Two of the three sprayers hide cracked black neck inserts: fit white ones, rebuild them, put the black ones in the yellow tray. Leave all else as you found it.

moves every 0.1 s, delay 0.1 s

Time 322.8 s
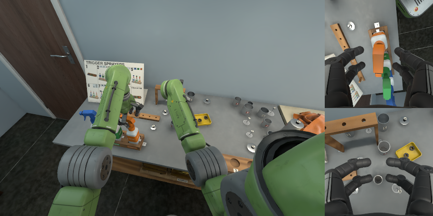C548 R525654396522582553593500462025t518479631i518521631m482521631r482479631e534612290 L461645359499600501457501410060t518538647i518462647m482462647r482538647e457593282 E478548

Re500501502 L500454499e500474508
L499463498500500500500
L499473498
L499482498
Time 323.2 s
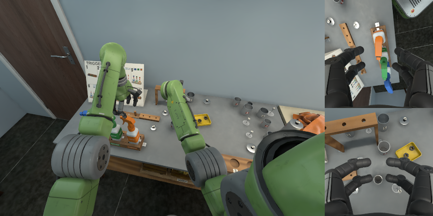C548 R525655396522582553593500462025t518479631i518521631m482521631r482479631e534613290 L461625359499600501457500409060t518538647i518462647m482462647r482538646e457584284 E478548

L499490498
hold
hold
hold
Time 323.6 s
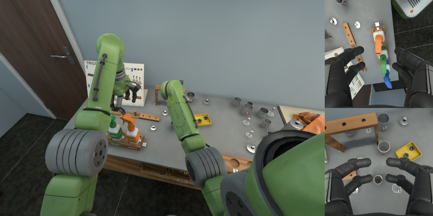C548 R525654396522582553593500462025t518479631i518521631m482521631r482479631e534613290 L461620359499600501458500409060t518538647i518462647m482462647r482538646e457580285 E478548

hold
hold
hold
hold
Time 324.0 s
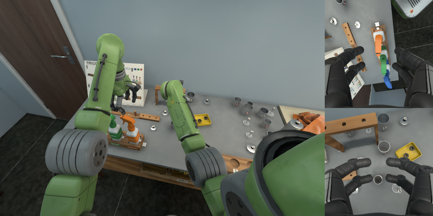C548 R525654396522582553593500462025t518479631i518521631m482521631r482479631e534613290 L461620359499600501458500409060t518538647i518462647m482462647r482538646e457580285 E478548

hold
hold
hold
hold
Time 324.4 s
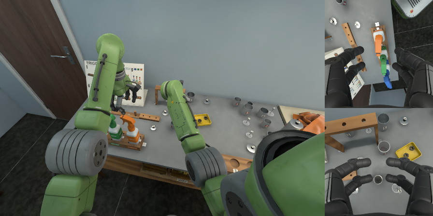C548 R525654396522582553593500462025t518479631i518521631m482521631r482479631e534613290 L461620359499600501458500409060t518538647i518462647m482462647r482538646e457580285 E478548

done
